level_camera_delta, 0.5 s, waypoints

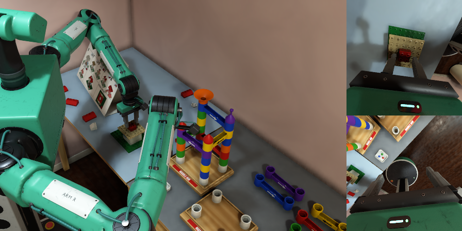R -14 866 793, 0 100 0, 8 0 -100, 110. L -168 1125 1254, 0 100 0, -79 0 -62, 41. Base. Camera 1234, 1 65 76, 100 -2 0

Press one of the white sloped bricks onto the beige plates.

R499500500500500500500 L539487559500477500510 B500500500
